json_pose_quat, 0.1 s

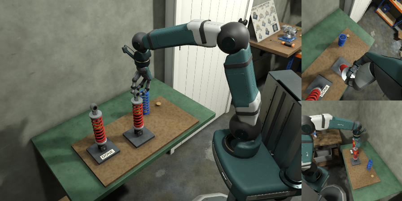R 453 -278 299, 53 29 -80, -69 -39 -60, 10, tips 13 30 123, 21 43 119, 4 67 125. Base. Camera 477 624 928, -8 -79 -60, -99 12 -2
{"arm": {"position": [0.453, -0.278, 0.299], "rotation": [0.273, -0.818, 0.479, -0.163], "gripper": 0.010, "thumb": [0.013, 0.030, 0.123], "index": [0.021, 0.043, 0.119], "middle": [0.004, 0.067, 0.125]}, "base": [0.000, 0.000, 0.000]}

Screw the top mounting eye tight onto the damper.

{"arm": {"position": [0.450, -0.276, 0.296], "rotation": [0.269, -0.804, 0.502, -0.170], "gripper": 0.000, "thumb": [0.020, 0.063, 0.108], "index": [0.020, 0.042, 0.118], "middle": [0.004, 0.051, 0.120]}}
